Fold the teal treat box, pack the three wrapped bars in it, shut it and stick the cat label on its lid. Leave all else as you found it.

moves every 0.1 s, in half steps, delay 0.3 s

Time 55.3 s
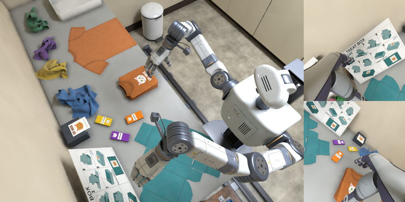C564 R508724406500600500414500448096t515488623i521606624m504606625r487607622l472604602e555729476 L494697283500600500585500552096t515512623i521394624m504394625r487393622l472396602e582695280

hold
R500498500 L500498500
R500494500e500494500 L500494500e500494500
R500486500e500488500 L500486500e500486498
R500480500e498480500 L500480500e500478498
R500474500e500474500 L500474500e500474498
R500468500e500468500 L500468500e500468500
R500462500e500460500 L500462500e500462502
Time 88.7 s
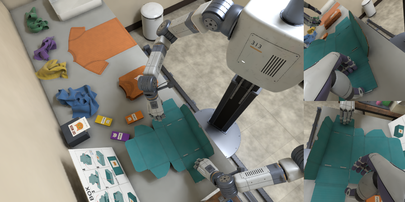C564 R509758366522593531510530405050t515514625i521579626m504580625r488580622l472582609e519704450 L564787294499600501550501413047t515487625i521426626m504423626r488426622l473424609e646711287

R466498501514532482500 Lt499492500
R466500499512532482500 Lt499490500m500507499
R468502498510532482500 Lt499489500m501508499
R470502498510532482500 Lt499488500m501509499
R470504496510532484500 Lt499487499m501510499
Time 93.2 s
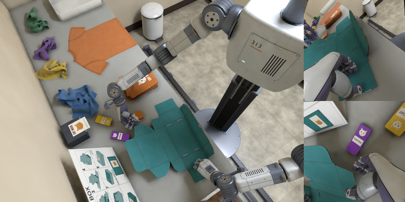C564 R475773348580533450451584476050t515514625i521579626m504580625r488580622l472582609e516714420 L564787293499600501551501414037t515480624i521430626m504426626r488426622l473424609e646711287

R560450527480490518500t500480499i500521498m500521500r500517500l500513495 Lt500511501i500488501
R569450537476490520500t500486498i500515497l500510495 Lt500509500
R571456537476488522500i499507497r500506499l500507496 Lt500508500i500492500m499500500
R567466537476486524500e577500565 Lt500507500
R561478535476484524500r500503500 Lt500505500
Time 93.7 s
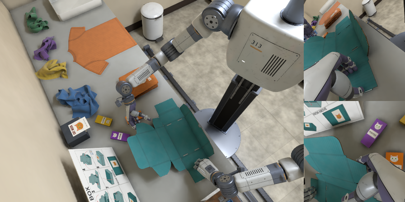C564 R489762350579537450443573463096t515491624i522605625m504603626r487602622l472599605e530717438 L564787293499600500551500414044t515485625i521426626m504426626r488426622l473424609e646711287

R560488533476484524500 Lm500501500
R554496529478484524500i500498501 Lt501504501i500493501
R550506525480482524500i500497501 Lt501502501i501494500
R546514523480480524500i500496501 Lt501501501
R544518521480478524500i500495502l499502499 Lt501501501m501502501
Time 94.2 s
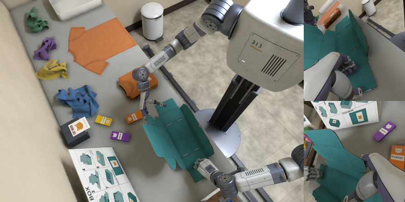C564 R506755361576544451435548441096t515488623i521610622m504607625r487607622l473602603e549715453 L564787293499600500551500414045t514485624i521425625m503425625r488426622l473424609e646711287

R540520519482478522500i500492503 Lt501500501i500496501m501503501
R534522515482478522500i500491503m500498500 Lt501499501
R526526508480480524500i500491502m500499500 Lt501498501i500497501
R516530504480480524500i499493502 Lt501497500m500504500
R510532500480480524500i499495501 Lt501496500i500497500
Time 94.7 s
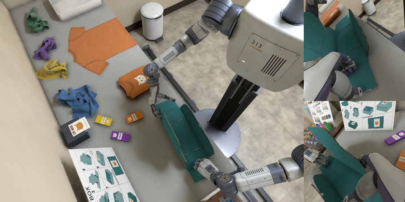C564 R518759368573552456440520423096t515487623i521605624m504607625r487607622l472604602e560714457 L564787293499600499551500414044t515484625i521424625m504425625r488426622l473424609e646711287

R508532500480482526500i499495501 Li500498500
R508532498482480526500i499494501 Lt501495500
R508532498484478524500i499493502 Lt501494499i499499500m500504500
R502534496486476524500 Lt501493499
R498534492490474524500i500496501 Li499500500m500505500
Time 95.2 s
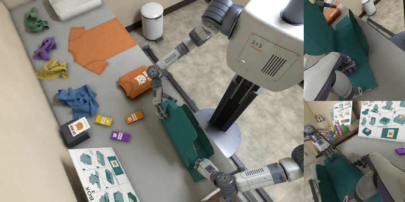C564 R522767370568560457453491412096t515488623i521598626m504606625r487607622l472604602e563716453 L564787293499600499551500414044t515484625i521424626m504425625r488426622l473424609e647711287

R494532492494472524500i500499500 Lt502491500
R492530492496472524500i500501499 Li500501501
R490530492498472526500i500502499 Lt502490500i500502501
R488528492502474528500i500500501 Lt502490499
R488524492504476528500i500497501 Lt502489499i500504500m501500500
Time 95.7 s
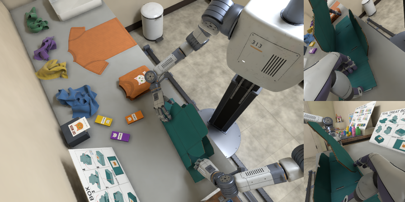C564 R522775370563570465479472406096t515488623i521595627m504606625r487607622l472604602e556719448 L564787293499600499551500414043t514484624i521424625m504427625r488426622l473424609e647711287

R488518494506478528500i500497501 Lm500497500
R490516494508478530500i500498500 Lt503489499i500506499
R492514494510480530500i500499500 Li500507499
R494510494508484524500i500499500 Lt503488499i500508499m500499500
R498508496i499496501 Lm500499500
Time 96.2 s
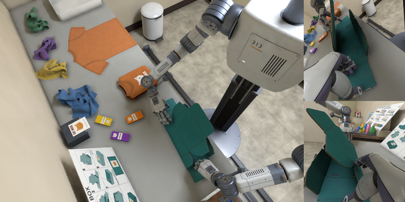C564 R519781369549585479509472405096t515487623i521598626m504606625r487607622l472604602e549719447 L564787293499600500551500414041t514482624i521423626m504429625r488426622l473424609e646711287

R500508498502504496500 Lt503487499i500509499m500498500
R498508496498514482500 Li500510499
R498508494496520472500i499495501 Lt503486499i500511499
R498508494496522470500i499495501
R496504494500524470500i499495501 Lt503485498i500512498
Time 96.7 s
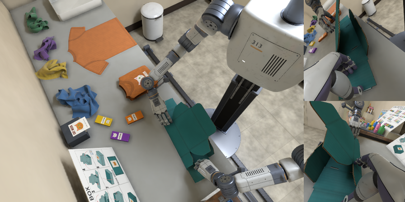C564 R518782369541590484518475405096t515488623i521601625m504606625r487607622l472604602e548718447 L564787293500600500551500414042t514482625i521423626m504427625r488426622l473424609e646711287

R498500494502524470500i500495501 Li499513498m500501500
R500500494504526472500 Lt503484498
R502500494506526474500i500496501 Li499514497
R502498494506526474500 Lt504483497
R502496492508526476500 Lt504482497i500515497
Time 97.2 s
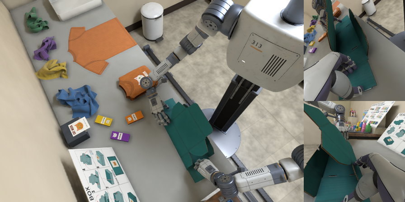C564 R518782368558576471490472405096t515488623i520597626m504606625r487607622l472604602e551720444 L564787293500600499551500414043t515483625i521423626m504426625r488426622l473424609e646711287

R502496492510526476500i500499500 Li500516497
R500496492510526474500 Lt504481497
R498494490512524474500 Li500517497
R496492490518522476500 Lt504480497i499518497m500499501
R496492488520520476500 Lt504479496
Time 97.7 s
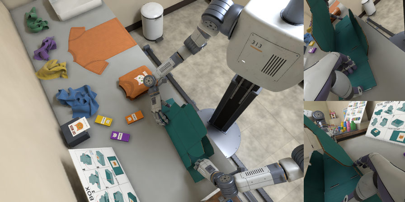C564 R520780367566564461462484409096t515488623i521595627m504606625r487607622l472604602e558720445 L564787293500600499551499414042t515483625i521423625m504427625r488426622l473424609e646711287

R494490488520518474500 Li499519497
R494490488522518474500 Lt504478496i499520497
R492490488522518476500 Li499520496
R490492488520518476500i499500500 Lt505477495i499521495
R486492486520520474500
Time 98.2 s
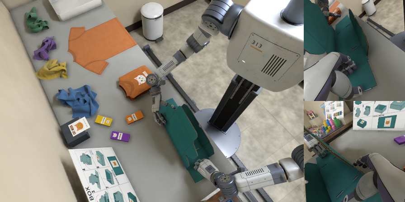C564 R519777365572554457443510418096t515488623i521596627m504606625r487607622l472604602e559719448 L564787293499600500551500414042t515483625i521423626m504427625r488426622l473424609e646711287

R484494486520520474500e494502496 Lt505476495i499522495
R480496486520520476500 Li499522495
R474498500516518482500i501500500 Lt505475494i499523494m500498500
R464502527510512492500i501502500 Lt505474494
R457506547508506498500i501505499 Li500524494
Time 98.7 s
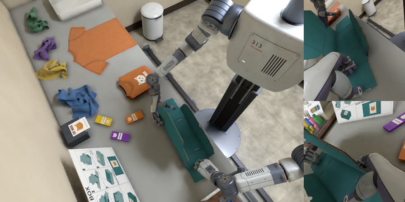C564 R517774362575546453435538434096t515488623i520596626m504606625r487607622l472604602e557719448 L564787293499600500551500414042t514483625i521424626m504427625r488426622l473424609e646711287

R455506553506504502500i500507498 Lt506473494i500525494
R463506541504504502500i500506498 Li500525493
R482504518i500504499 Lt505472494i499526493
Lt505471494
Ri500501500 Lt505470493
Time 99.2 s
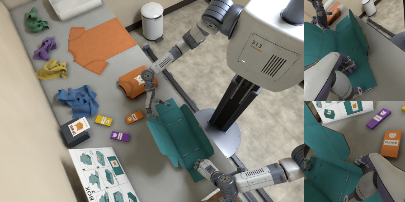C564 R507775372573547450432546443096t515488623i521603625m504606625r487607622l472604602e553716452 L564787293499600500551500414043t515483625i522424626m504426625r488426622l473424609e646711287

Li499527492m500500501
Lt505469493
Li499528492
R500500492 Lt505469492i499528491
Li498528491
Li499495502
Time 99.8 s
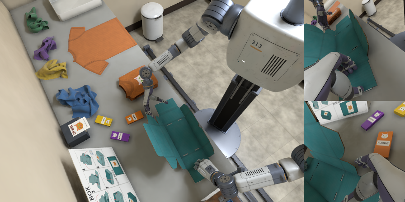C564 R506775374573547450431546444096t515488623i521606624m504606625r487607622l472604602e553716453 L564787293499600500551500414043t515483625i522425626m504426625r488426622l473424609e646711287

Li500480507m500506501
R496504498 Li501479506m500507501
L506532510m500509501
L496518504502504496500t504476494i501495501m500510501
L486502498502508498500t504481495i500492501m500506501r500496500l500496500
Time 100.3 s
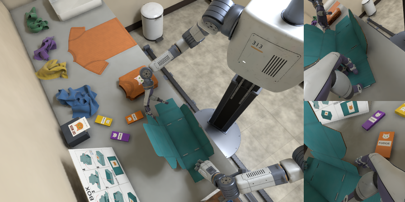C564 R506775373573547450431546444096t515488623i521606624m504606625r487607622l472604602e553716452 L565787292499600500551500414036t515477624i520432624m504421625r488426622l473424609e647711287

L480492484500496498500t499516503i500485501m500496501r500491500l500491500
L478488482500480498500t497529506m499492501
L482490484500470500500t497526504i500495500m500492500
L488494486500464500500t498514501i500501500m500495499
L488498486500462502500t499506500
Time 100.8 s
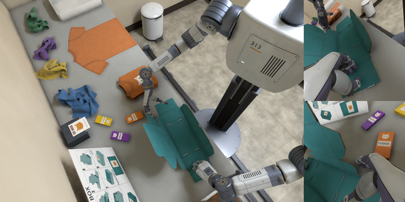C564 R505775372573547450432547444096t515488623i521606624m504606625r487607622l472604602e553716453 L561786290500600501553501415039t517474623i521416626m504423626r488419622l472416609e644710287

L486500484500462502500
L486500486500462500500
L486500486500462500500
L486500486500462502500
L486500486500462502500
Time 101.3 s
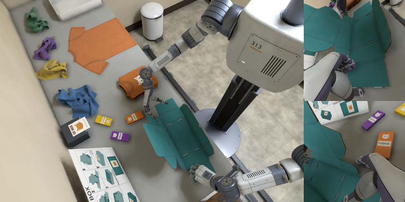C564 R506775372573547450431546444096t515488623i521606624m504606625r487607622l472604602e553716452 L557785286499600501579501438056t515488625i521417626m504418625r488417622l473415609e648712288

L488502486500462500500
L490504486500464500500
L492506488500464500500
L496510488500464500500
L498516490500472500500
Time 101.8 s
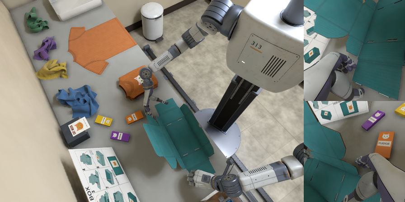C564 R506775373573547450431546444096t515488623i521606624m504606625r487607622l472604602e553716452 L554785282499600501595502470056t515488625i521417626m504418625r488417622l473415609e652714291

R498500500500498500500 L500524496500484500500
R484502504504490494500 L502518506498492500500
R470504510506482488500 L510512516
R472502508504484490500 L514512524500496500500
L520512526502494500500
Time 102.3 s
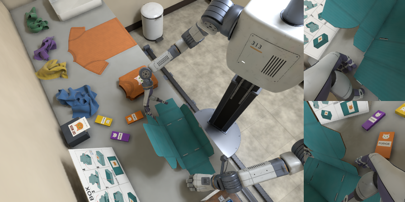C564 R505775373575546453434548442096t515488623i521606624m504606625r487607622l472604602e550716452 L553788280498600500600502491056t514489624i521417626m504418625r488417622l473415609e652716296

L524512530502492500500t505501501
L526512530500490500500t506502501
L524512528500492502500t507502501
R498502500 L520510526502492500500t507503500
L514496514t507503500
